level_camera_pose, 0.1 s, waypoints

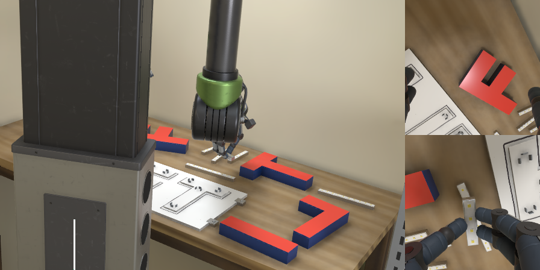R 118 710 1643, -8 100 1, -70 -5 -71, 9, tips 0 -15 144, 12 11 146, -12 11 146. L -192 590 1898, 7 99 15, 94 -12 32, 126, tips 0 75 145, 12 -74 147, -12 -74 147. Base. Camera 796, 3 38 93, 100 -7 0
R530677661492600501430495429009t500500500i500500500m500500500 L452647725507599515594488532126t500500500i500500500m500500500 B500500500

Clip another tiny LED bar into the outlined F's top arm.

R510678661490599501437495423000t500515494i500488495m500488495 B501500500
